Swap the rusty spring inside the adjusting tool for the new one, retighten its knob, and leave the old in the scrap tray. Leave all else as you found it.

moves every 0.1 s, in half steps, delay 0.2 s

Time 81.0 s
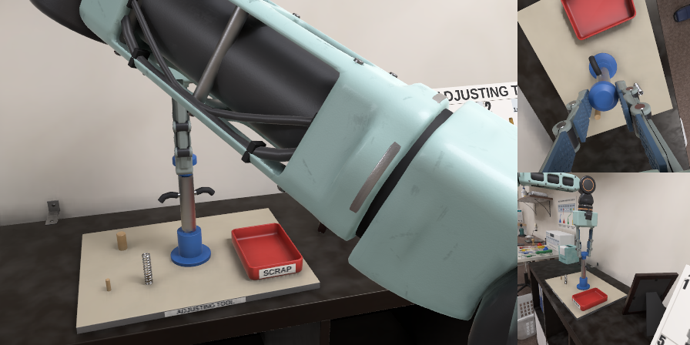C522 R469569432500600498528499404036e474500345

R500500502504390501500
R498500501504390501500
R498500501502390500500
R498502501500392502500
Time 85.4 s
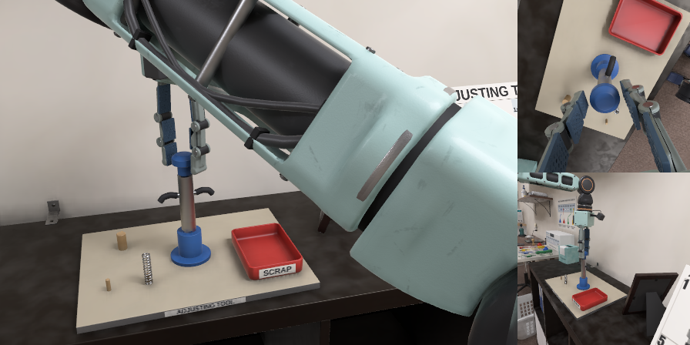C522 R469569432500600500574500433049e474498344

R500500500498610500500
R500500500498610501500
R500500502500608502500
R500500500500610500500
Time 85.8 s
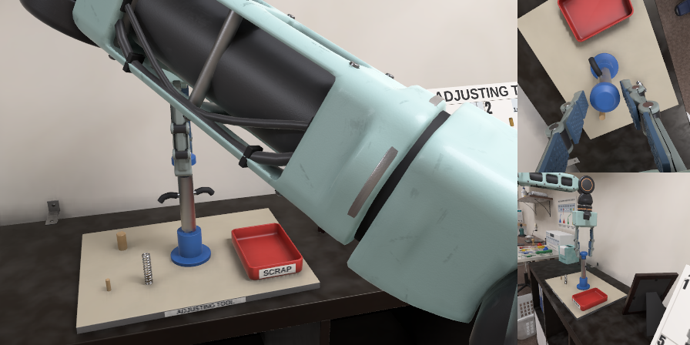C522 R469569432500600500499500400049e473501344

R500500500498610500500
R500500500498608501500e495518505
R500500500500602502500
R500502500500568502500
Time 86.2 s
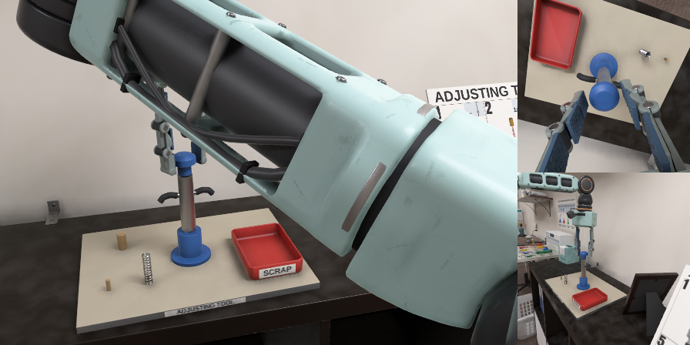C522 R469569432500600500426501433049e471504344

R500500500500526500481
R502500500500504500500
R500500500500488500500
R500500500500450500500
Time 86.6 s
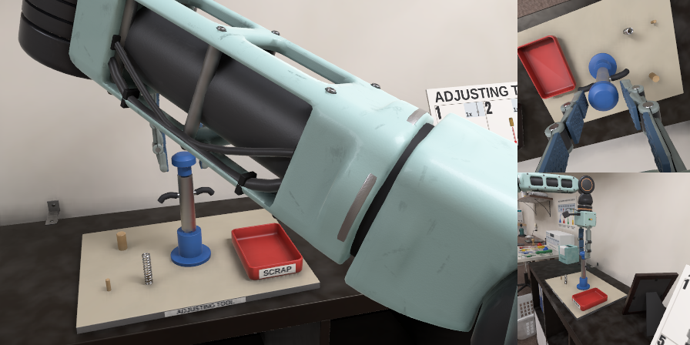C522 R469569432500600500402500478048e470506344

R500500500500410500500
R500500500500392500500
R500500500502390499493
R500500500502388499504
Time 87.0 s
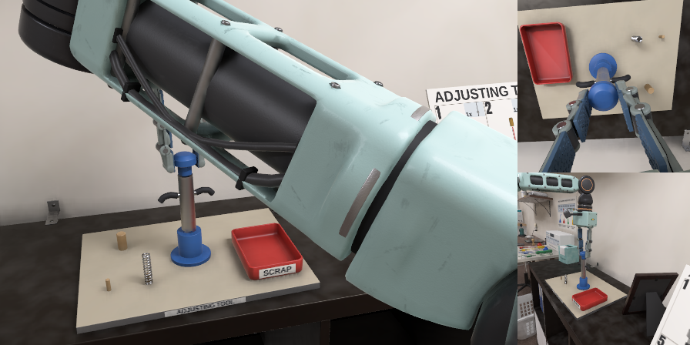C522 R469569432500600500417500445036e471505344

R501500502502388499500e504492499
R501500502502390499500
R501500502502390499500
R501500502502392499500
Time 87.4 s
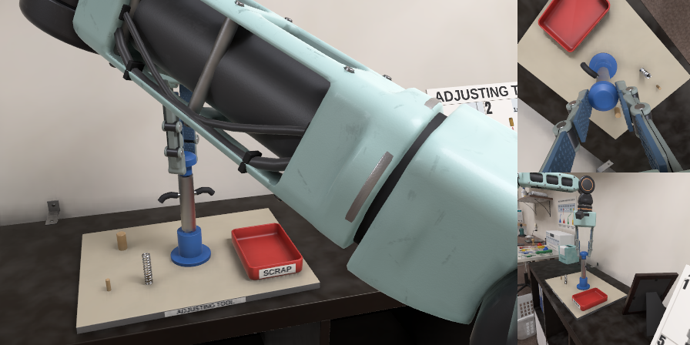C522 R469569432500600499485499401036e472502345

R501500502504392501500
R500502502504388501500
R500502502504392501500
R500502502502392500500
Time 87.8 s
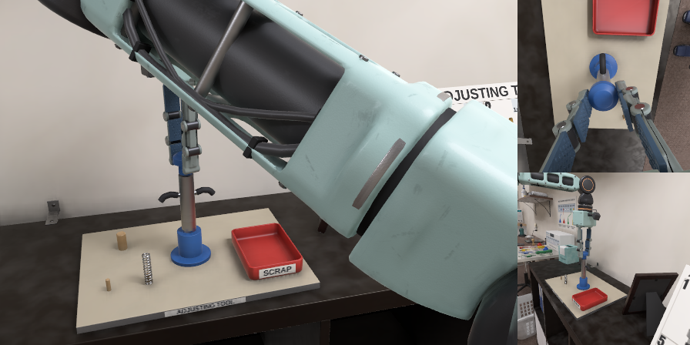C522 R469569432500600499564499423036e474499345

R500502502502390500500
R498502501502390500500
R498502501502392500500
R498502501502390500500
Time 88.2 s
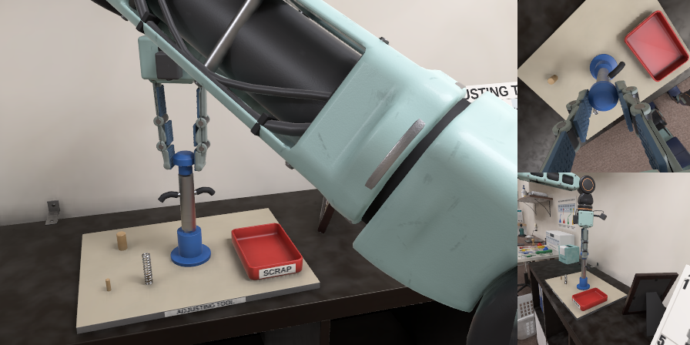C522 R469569432500600500600500496036e477495345

R500502502500388500500e510488502
R500502500500390500500
R498502500500390500500
R498502500502392500500
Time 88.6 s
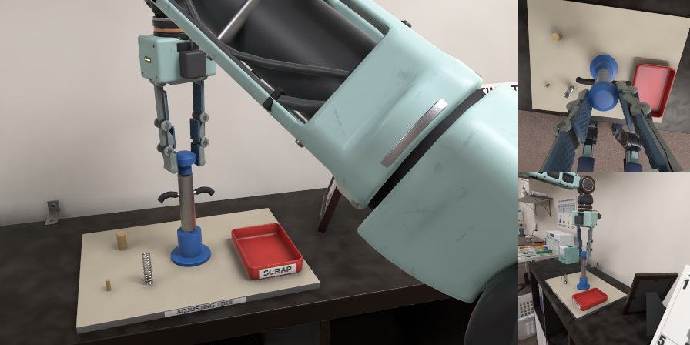C522 R469569432500600500571500571036e479491345

R500502500502390500500
R500502500502388499500
R500502500502392499500
R500504500500392500500
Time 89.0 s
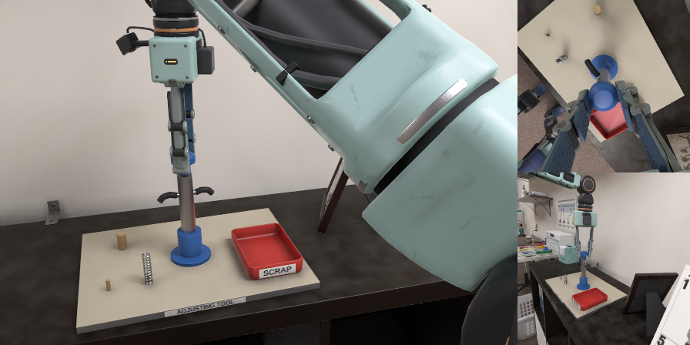C522 R469569432500600500494500600036e483487346

R500504500500390500500
R500504500500390500500
R500504500502398500500
R500504500502434500500
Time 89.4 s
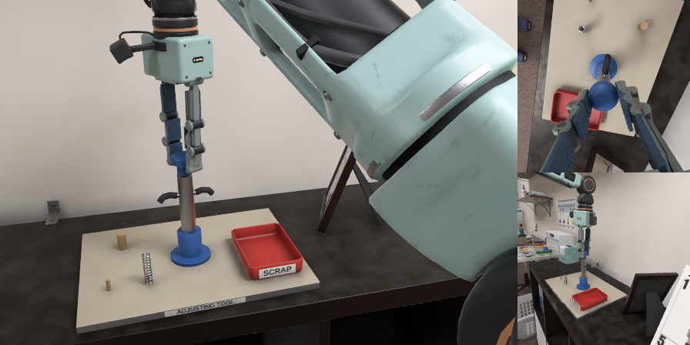C522 R469569432500600500422500563036e487484347

hold
hold
hold
R500500500500500500500
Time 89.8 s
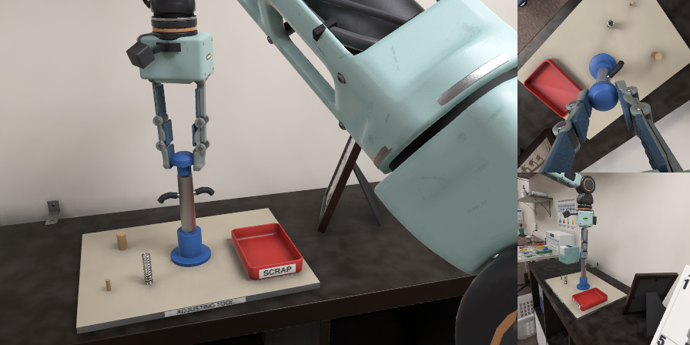C522 R469569432500600500402500518036e489483348

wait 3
R500502500500502500513
R500504500500510502500
R500504500500548502500
R502500500498588500500
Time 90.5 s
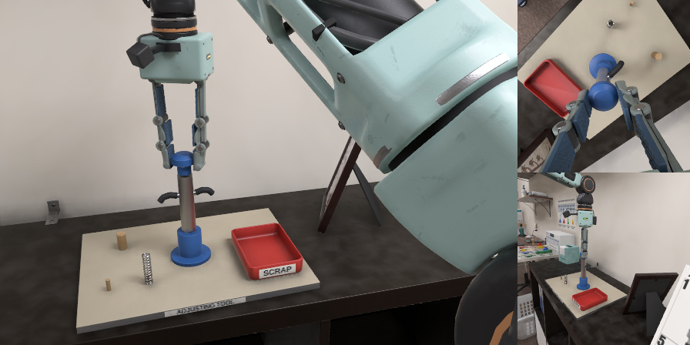C522 R469569432500600500402500519038e489483347

R500498500498606500500
R500500500500608500500
R500500500500610500500
R498500500500608502500
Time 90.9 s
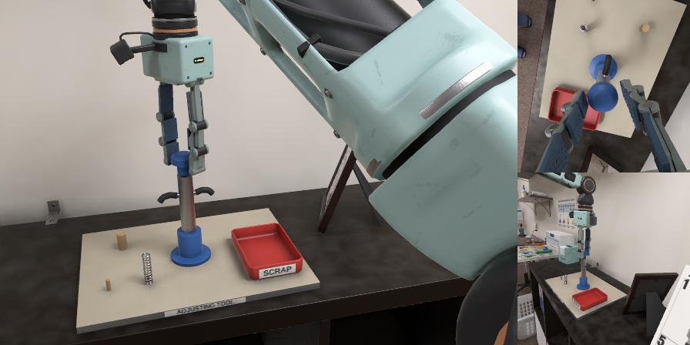C522 R469569432500600500434500575049e487485347

R500502502500610502500
R500500500500608500500
R500500500500608500500
R500500500500608502500
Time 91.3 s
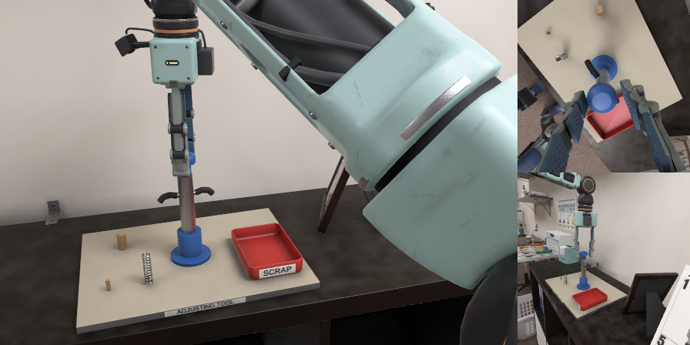C522 R469569432500600500512500599049e483487346

R500500500498610501500
R500500500498610500500
R500500500498610500500
R500500500500608500500
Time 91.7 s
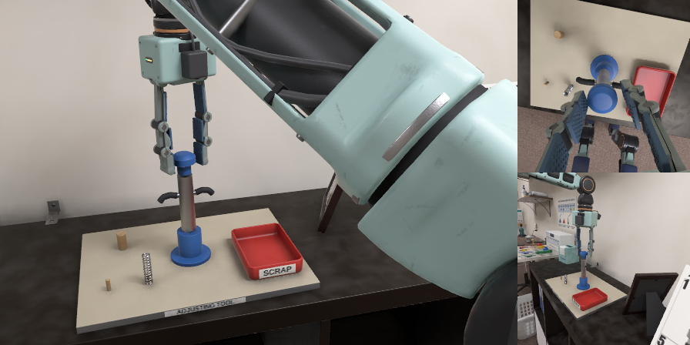C522 R469569432500600500581500558049e480491345

R500500500500608500500
R498500500500608502500
R500502500498610501500
R500500500498610500500e485524501
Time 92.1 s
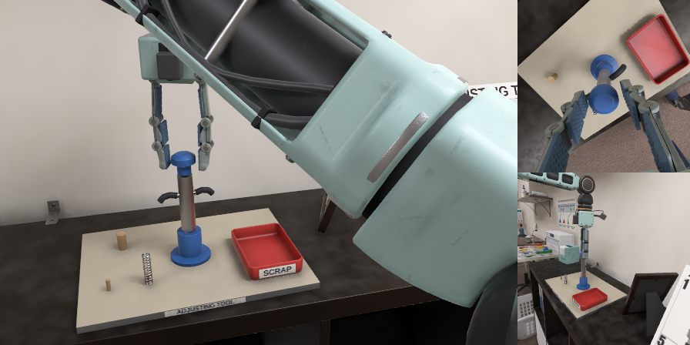C522 R469569432500600500598500479049e477494344

R500500502500612500500
R500500500500610502500
R502500500498608501500
R500500500498610501500
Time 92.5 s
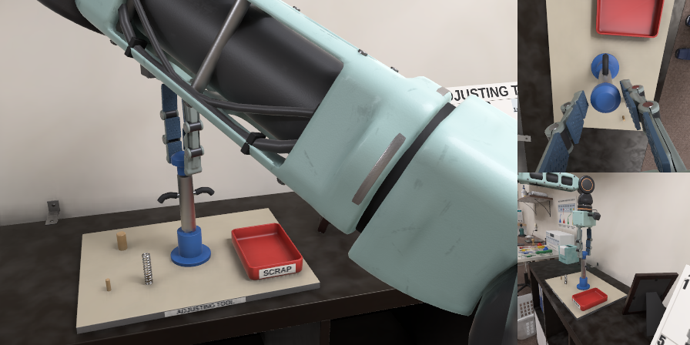C522 R469569432500600500550500413049e474498344

R498502500498608500500
R500500500498610500500
R500500500500610502500
R500500500500610502500
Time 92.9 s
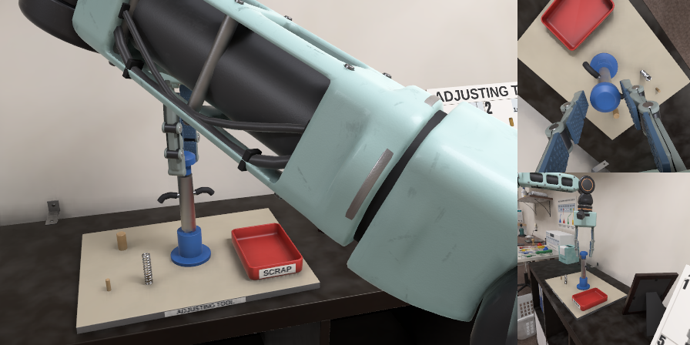C522 R469569432500600500470500405049e472501344

R500500500500612500500
R502500500498602500500
R500500500498566501500
R500500502500528502481
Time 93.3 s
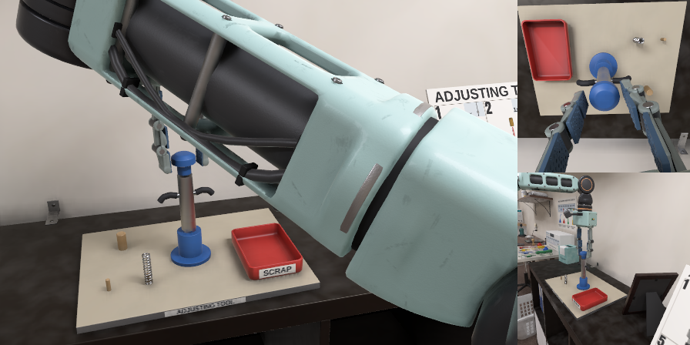C522 R469569432500600500409501458049e471504344

R500500500500504500500
R500500500500488500500e498506500
R500500500500448500500
R500500500502410500500
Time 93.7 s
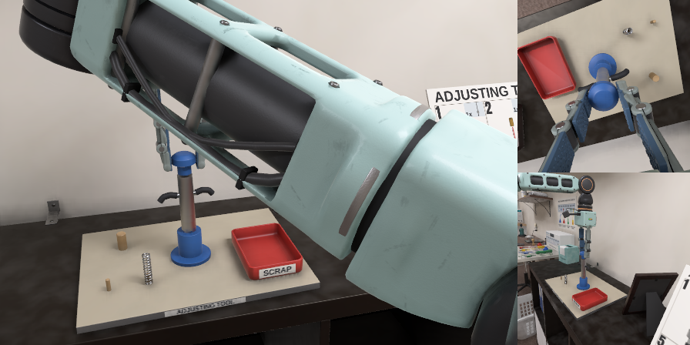C522 R469569432500600500403500476036e471505345

R500500500502394499500
R502500500502390499493
R502502500500390498504
R501502502502390499500
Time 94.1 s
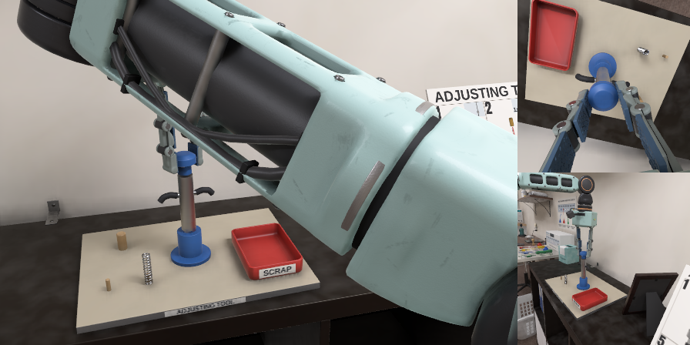C522 R469569432500600500438500422036e471504344

R501502502502390499500
R501502502504392499500
R501502502504388499500
R500502502504390499500
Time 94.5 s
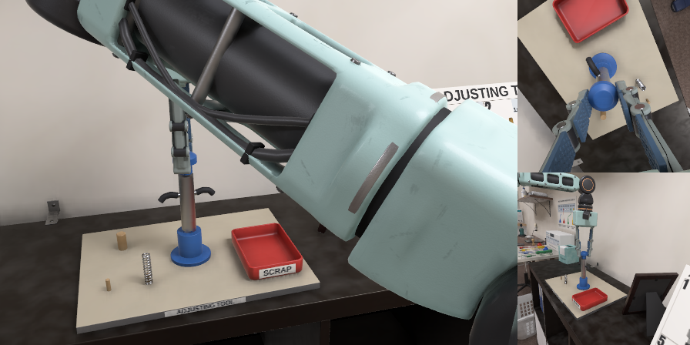C522 R469569432500600499516499401036e473500345

R499502504502392500500e507488496
R499502504502392500500
R500502502502392500500
R500502502502388500500
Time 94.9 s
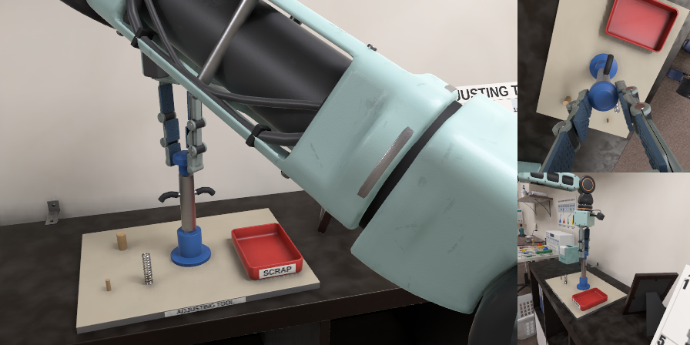C522 R469569432501600499583499445036e475497345

R500502502501390502500
R500502502501390502500
R498502501502390500500
R498502501502392500500
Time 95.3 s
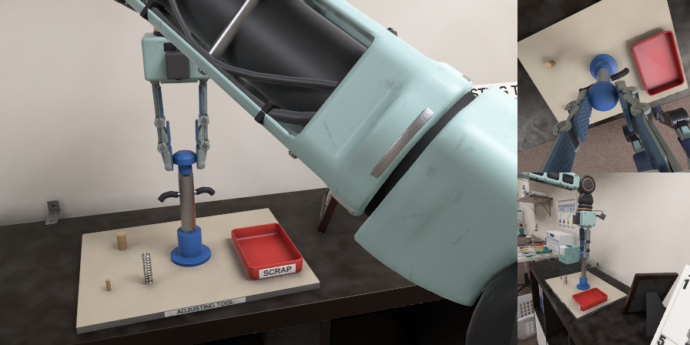C522 R470569432500600500597500526036e478493345

R498502500500392500500
R498504500500392500500e510490502
R498504500502390500500
R498504500502392500500
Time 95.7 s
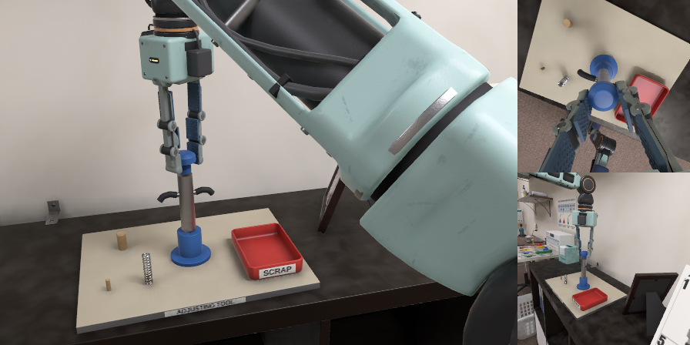C522 R469569432500600500546500589036e481490345

R498504500502388499500
R500504500502390499500
R500504500500390500500
R500504500500390500500
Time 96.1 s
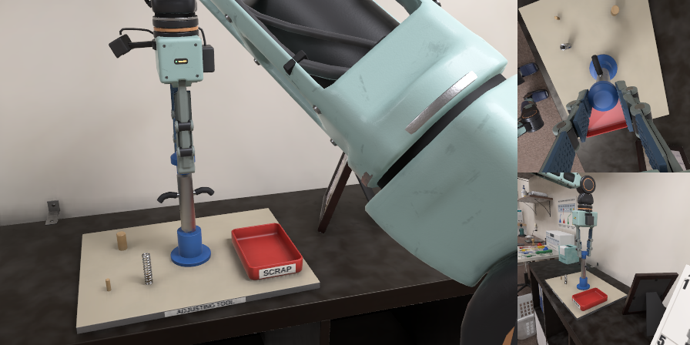C522 R469569432500600500466500594036e484487346

R500504500500392500500
R500504500500400500500
R500498500500438500500
R500492498500478500500
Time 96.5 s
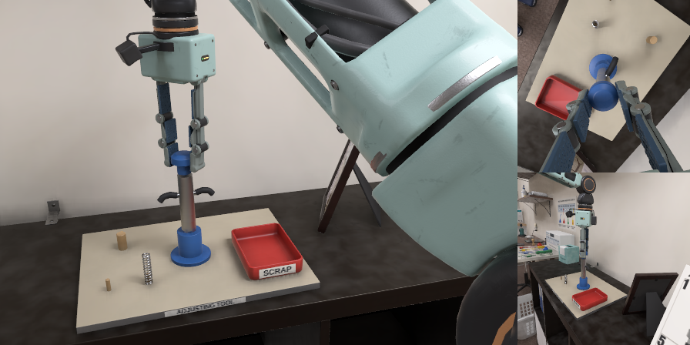C522 R469569432500600500408500539036e488484347

R500482498
R500480498
R500486500
hold
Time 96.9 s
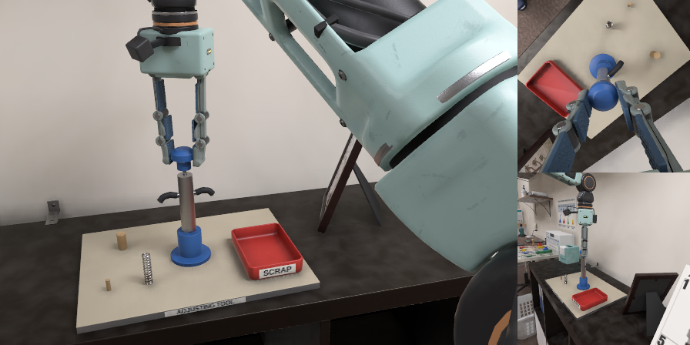C522 R469566432500600500402500521036e490482348

hold
hold
R501492496500502500500
R504486493500506500500
R508488485500514500500
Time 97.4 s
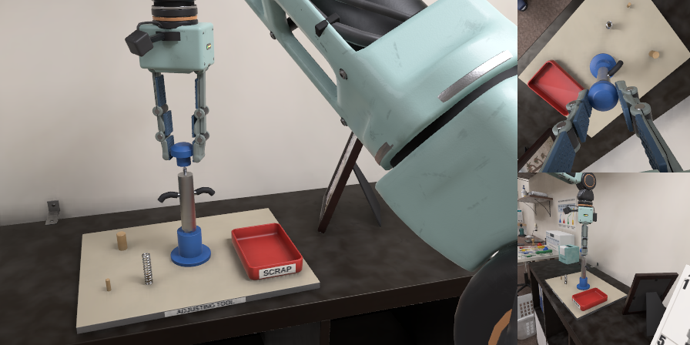C522 R469565432500600500402500521036e490482348

R509496480500522500500
R511500472500528500500
R514500468500532500500
R517500465500534500500
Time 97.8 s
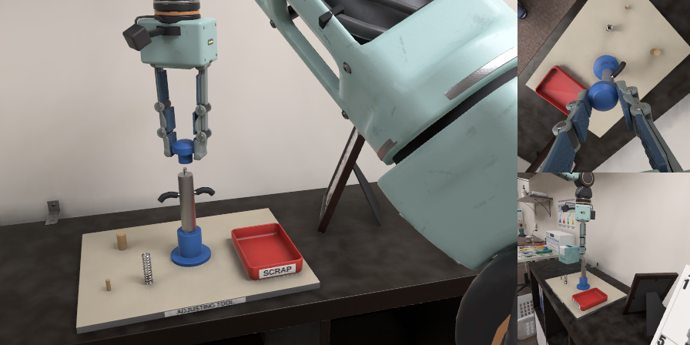C522 R471563429500600500405500531036e490478344

R517500465498534500500
R515502465498534500500
R512502466498534500500
R514506466498534500500e491488469
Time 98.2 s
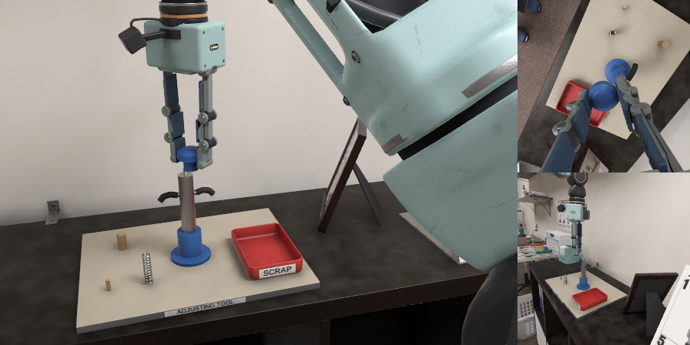C522 R474563422500600500416499554036e490473337

R513510470500534500500
R513516472500534498500
R510522476499534498500
R509536482498534500500
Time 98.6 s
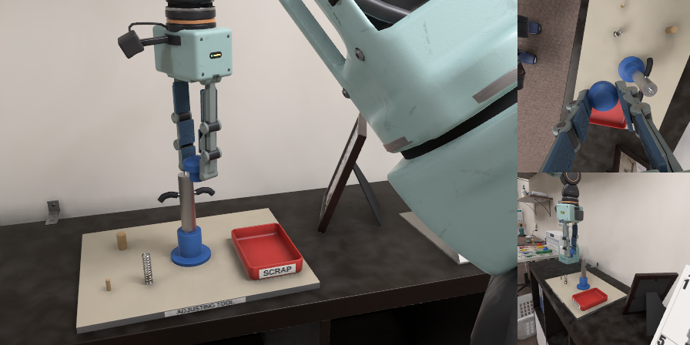C522 R477565415499600500433499574036e489470330

R505548487500534500500
R501560494500534500500
R500570498500534500500
R501572502500532500500
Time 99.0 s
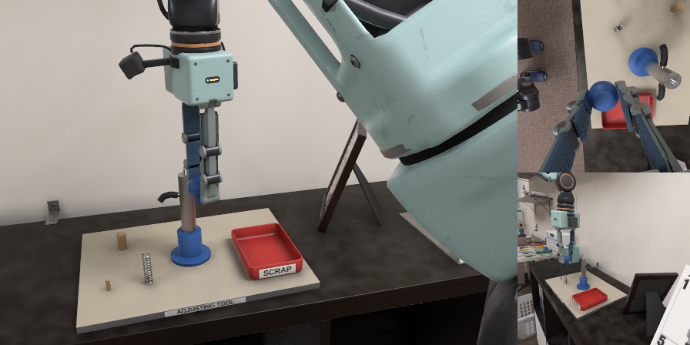C522 R479572410500600500454500589036e486470328

R502572500500532500500
R500576500500530500500
R498570501502522500500
R500564500502514500500
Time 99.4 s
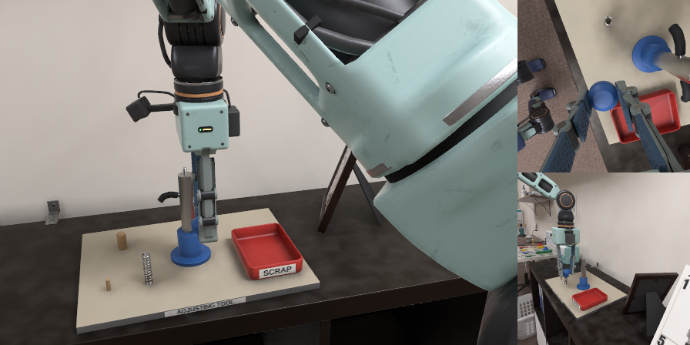C522 R479588410500600499479501598036e481478332

R500554500e485530513
R500540500
R500526500
R500518500
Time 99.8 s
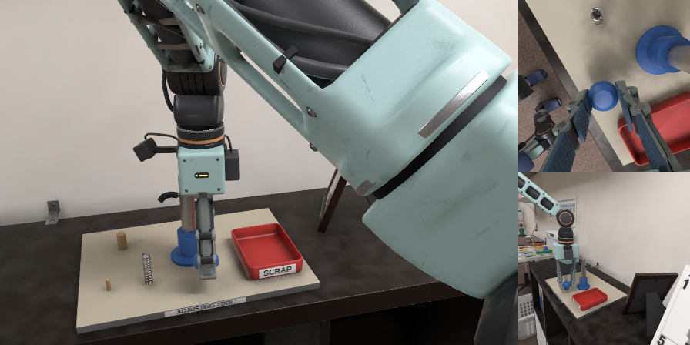C522 R479603410500600500490500599036e477485336

R500514500
hold
hold
R500500500
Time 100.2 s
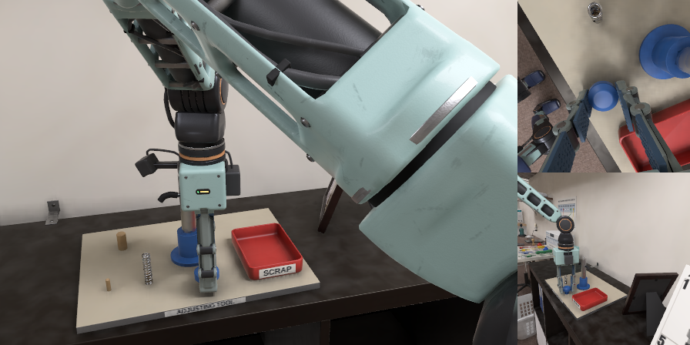C522 R479607410500600500490500599036e476487337

hold
hold
hold
R500500500500500500519
hold
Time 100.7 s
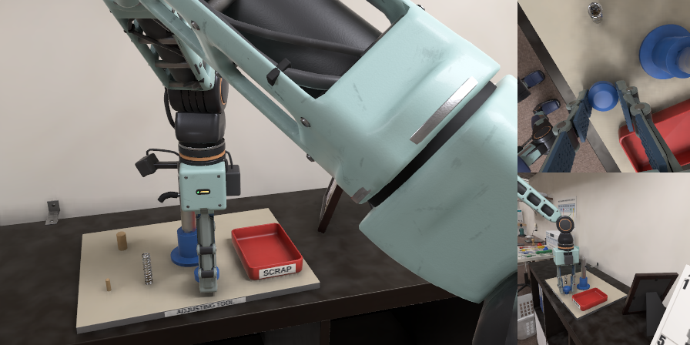C522 R479607410500600500490500599036e476487337

hold
hold
hold
hold
